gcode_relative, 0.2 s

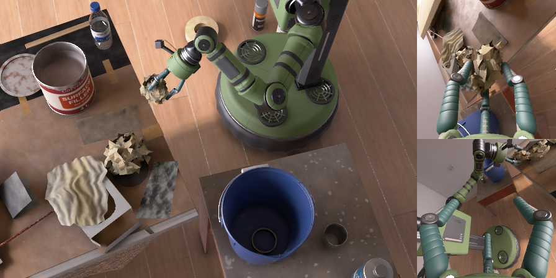R 461 -94 318, -17 93 -32, 98 15 -9, 102. L 599 319 163, 68 14 -72, -18 -92 -35, 60. Camera 714 1229 1774, -12 -40 -91, -97 25 2

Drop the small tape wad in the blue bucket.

T2 G91 G1 X-20.6 Y43.2 Z11.8 A0.1 B-0.1 C6.0 S51.9
